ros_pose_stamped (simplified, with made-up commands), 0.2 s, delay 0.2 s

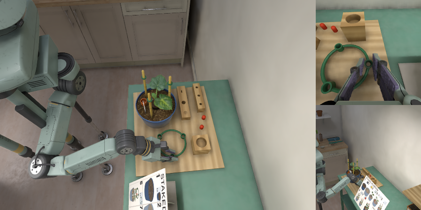R 582 -390 47, 65 -16 -74, -24 -97 0, 22. Base. Camera 500 -605 881, 9 49 -87, 97 -25 -4
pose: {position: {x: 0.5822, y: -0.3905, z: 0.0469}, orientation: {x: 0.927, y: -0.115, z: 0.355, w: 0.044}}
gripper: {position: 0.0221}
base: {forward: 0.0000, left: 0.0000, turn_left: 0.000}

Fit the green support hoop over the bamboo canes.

pose: {position: {x: 0.5624, y: -0.3956, z: 0.1272}, orientation: {x: 0.925, y: -0.130, z: 0.354, w: 0.050}}
gripper: {position: 0.0000}
base: {forward: -0.0001, left: 0.0000, turn_left: 0.000}
